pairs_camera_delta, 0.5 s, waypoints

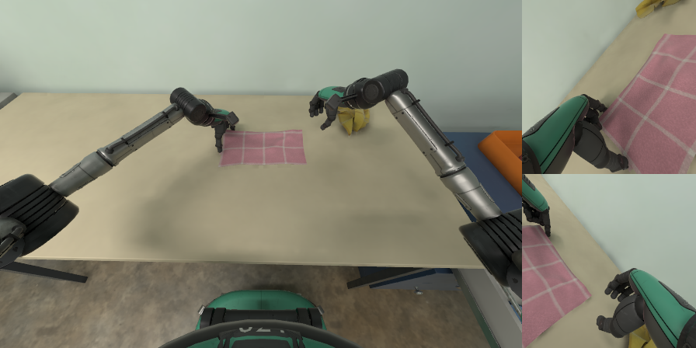R 179 -169 597, -7 45 89, -40 -83 39, 40, tips 15 19 125, 21 74 125, 4 74 125, -13 75 121, -28 76 110. L -118 -121 656, 0 58 81, -34 76 -55, 61, tips 17 4 124, 15 -100 125, 6 -44 74, -10 -40 66, -22 -39 60. Base. Head 0 45. Camera 1254, 0 -59 -81

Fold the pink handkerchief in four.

R: position x=+0 y=+0 z=+1 grip=-1 thumb thumb_x=+0 thumb_y=+0 thumb_z=+0 index index_x=+0 index_y=+0 index_z=+0 middle middle_x=+0 middle_y=+0 middle_z=+0 ring ring_x=+0 ring_y=+0 ring_z=+0 little little_x=+0 little_y=+0 little_z=+0 | L: position x=-1 y=-8 z=-15 rotation rx=+0.7 ry=+0.2 rz=-0.2 grip=-17 thumb thumb_x=-2 thumb_y=-12 thumb_z=+0 index index_x=+0 index_y=+14 index_z=+0 middle middle_x=+0 middle_y=+0 middle_z=+0 ring ring_x=+0 ring_y=+0 ring_z=+0 little little_x=+0 little_y=+1 little_z=+0 | base forward=+0 left=+0 turn_left=+0.0
